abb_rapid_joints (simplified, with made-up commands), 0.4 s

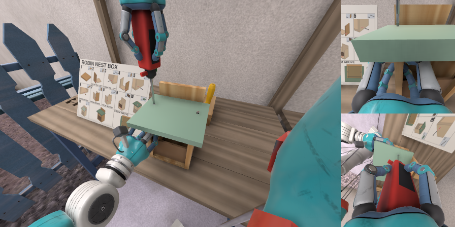R joints 73 60 -59 118 -87 97 -17, 392 -217 1196, 0 -1 -100, 0 -100 1, 35, tips 0 -25 122, 26 0 122, 0 24 122, -23 0 122. L joints 32 4 -76 68 -117 -20 -75, 377 -184 988, 45 -90 0, -63 -31 71, 17, tips 0 15 122, 15 0 123, 0 -15 123, -16 0 123. Torso joints 642. Base. Head -42 38. Camera 139 -57 1249, 59 -53 -62, -67 -74 0
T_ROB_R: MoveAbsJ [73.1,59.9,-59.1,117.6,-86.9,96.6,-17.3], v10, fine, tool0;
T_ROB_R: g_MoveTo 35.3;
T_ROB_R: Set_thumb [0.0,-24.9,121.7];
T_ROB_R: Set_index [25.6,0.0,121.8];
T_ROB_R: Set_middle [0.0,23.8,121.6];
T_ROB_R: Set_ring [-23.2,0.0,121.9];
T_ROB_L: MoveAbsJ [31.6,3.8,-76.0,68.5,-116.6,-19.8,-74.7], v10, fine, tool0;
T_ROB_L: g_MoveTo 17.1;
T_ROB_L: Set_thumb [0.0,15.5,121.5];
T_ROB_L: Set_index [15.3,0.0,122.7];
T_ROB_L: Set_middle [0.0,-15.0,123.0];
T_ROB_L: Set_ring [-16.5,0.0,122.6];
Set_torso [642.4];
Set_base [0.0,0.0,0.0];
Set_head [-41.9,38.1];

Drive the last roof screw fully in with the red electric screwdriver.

T_ROB_R: MoveAbsJ [73.4,61.9,-57.9,119.7,-85.0,97.2,-14.9], v30, fine, tool0;
T_ROB_R: g_MoveTo 20.6;
T_ROB_R: Set_thumb [0.0,13.1,91.7];
T_ROB_R: Set_index [-23.5,0.0,72.9];
T_ROB_R: Set_middle [0.0,-24.2,72.6];
T_ROB_R: Set_ring [23.7,0.0,73.1];
T_ROB_L: MoveAbsJ [31.7,4.1,-76.3,68.8,-116.7,-19.9,-74.5], v10, fine, tool0;
T_ROB_L: g_MoveTo 2.1;
T_ROB_L: Set_thumb [-1.0,-19.6,91.5];
T_ROB_L: Set_index [-28.7,0.0,63.7];
T_ROB_L: Set_middle [-1.0,29.0,62.0];
T_ROB_L: Set_ring [30.5,0.0,67.6];
Set_base [0.2,0.0,0.0];
